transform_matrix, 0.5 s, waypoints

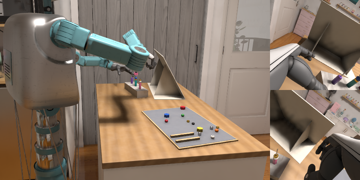R 548 -139 186, 7 16 -99, 91 -41 0, 20, tips 17 23 107, 17 72 108, 6 44 74. L 635 193 95, -8 -93 -37, -99 4 12, 96, tips 15 12 123, 21 -106 124, 4 -106 125. Base. Camera -360 -1256 463, 57 77 -27, 81 -59 2
right matrix: 0.402 0.913 0.072 0.548 0.899 -0.408 0.156 -0.139 0.172 0.002 -0.985 0.186; gripper: 0.020; thumb: 0.017 0.023 0.107; index: 0.017 0.072 0.108; middle: 0.006 0.044 0.074
left matrix: 0.097 -0.992 -0.084 0.635 -0.377 0.042 -0.925 0.193 0.921 0.121 -0.370 0.095; gripper: 0.096; thumb: 0.015 0.012 0.123; index: 0.021 -0.106 0.124; middle: 0.004 -0.106 0.125
base: 0.000 0.000 0.000

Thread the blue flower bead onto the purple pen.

right matrix: 0.592 0.800 0.098 0.488 0.788 -0.600 0.139 -0.307 0.170 -0.005 -0.985 0.106; thumb: 0.017 0.022 0.107; index: 0.016 0.072 0.108; middle: 0.006 0.044 0.073
left matrix: 0.097 -0.992 -0.084 0.635 -0.378 0.041 -0.925 0.193 0.921 0.121 -0.371 0.094
